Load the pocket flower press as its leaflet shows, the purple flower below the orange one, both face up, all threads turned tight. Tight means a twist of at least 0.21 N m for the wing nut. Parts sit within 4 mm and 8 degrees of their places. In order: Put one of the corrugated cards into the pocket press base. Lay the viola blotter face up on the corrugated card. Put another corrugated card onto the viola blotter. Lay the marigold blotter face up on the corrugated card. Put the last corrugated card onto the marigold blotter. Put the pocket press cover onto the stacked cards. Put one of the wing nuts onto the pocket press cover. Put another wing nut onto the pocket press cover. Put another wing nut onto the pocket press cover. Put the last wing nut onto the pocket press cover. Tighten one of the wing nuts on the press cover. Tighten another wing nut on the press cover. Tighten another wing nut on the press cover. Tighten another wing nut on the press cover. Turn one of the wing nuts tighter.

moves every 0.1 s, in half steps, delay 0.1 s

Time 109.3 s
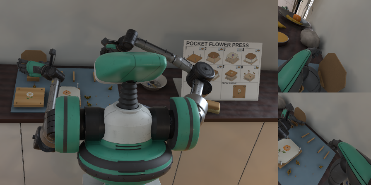C536 R496740623486599497459497591096t515473614i521621614m504621616r488622612l471618591e593719585 L404772658485534593599500516096t515528614i521379615m504379616r487379612l472384594e442784538

hold
hold
L500500500500498500500
hold
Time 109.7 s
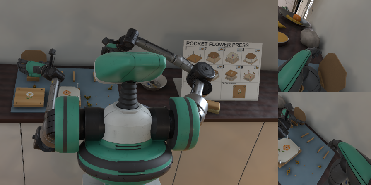C536 R496740623486599496459498591096t515473614i521621614m504621616r488622612l471618591e593719585 L404772658485534593599500516096t515528614i521379615m504379616r487379612l472384594e442784538

R500498500 L496500507
L488502520
L486504527
L488506530
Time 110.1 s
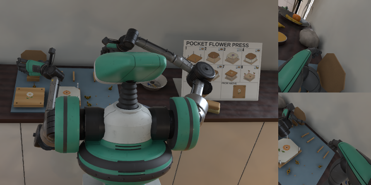C536 R496740623486599497459498591096t515473614i521621614m504621616r488622612l471618591e593719585 L402773661484534593599500517096t515528614i521379615m504379616r487379612l472384594e442783540

L490506528
L495504526
L497500518
hold
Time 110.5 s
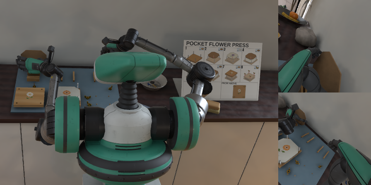C536 R496740623486599497459498591096t515473614i521621614m504621616r488622612l471618591e593719585 L401774667484534593599500517096t515528614i521379615m504379616r487379612l472384594e442779545

hold
Lt500497502i500503502m500503502r500502502l500503502
Lt500492505i500509506m500508506r500508506l500505504
Lt500491506i500503502m500501501r500506504l500502502
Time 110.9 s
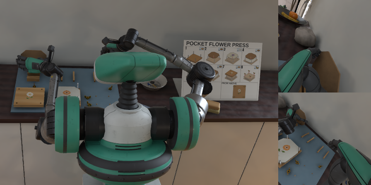C536 R496740623486599496459498591096t515473614i521621614m504621616r488622612l471618591e593719585 L401774668484534593599500517096t515525616i521383617m504382618r487381615l473389598e443778546

Lt501496501i500501500m500500499r500504503l499499500
Lt501494502i500503500m500499498
L500500500t500494502i500505502m500501500
Lt499494502i500506503m500502501r500501500
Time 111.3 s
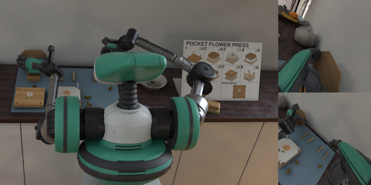C536 R496740623486599496459498591096t515473614i521621614m504621616r488622612l471618591e593719585 L401774668484534593599500517096t515521618i521383617m504383618r487385617l472389597e443778546

Lt499494502i500507503m500502501r500503501l500502501
Lt500494502i500507503m500503501
Lt500493503l500502501
Li499507503m500502501
L500496500
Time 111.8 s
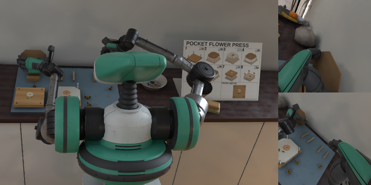C536 R496740623486599496459498591096t515473614i521621614m504621616r488622612l471618591e593719585 L401774668484534593599500517096t515521618i521384618m504384619r487386618l472391599e443778546

L501486496
L502474492
L505460489497502503500
L508454488492506506500
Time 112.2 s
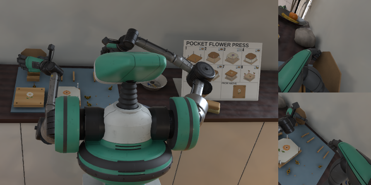C536 R496740624486599496459498591096t515473614i521621614m504621616r488622612l471618591e593719585 L401771667484534593599500517096t514521618i521384618m504384619r487387618l472391599e443778546

L514468481485514510500e479504486
L521488475479518515500e472510474
L526498472476522518500
L526500472474522518500
